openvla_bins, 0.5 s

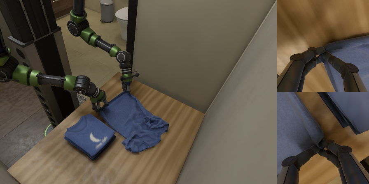R -235 105 1064, -9 68 73, -96 14 -25, 0, tips 0 -14 144, 12 -2 145, -12 -4 143. L -81 -12 1186, -9 68 73, 40 69 -60, 0, tips 0 7 145, 12 -5 147, -12 -4 146. Base. Camera 903, 9 -68 -73

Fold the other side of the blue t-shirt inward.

132 104 102 128 128 128 0 128 128 128 128 128 128 128 128 128 131 104 101 128 128 128 0 128 128 128 128 128 128 128 128 128 128 128 128
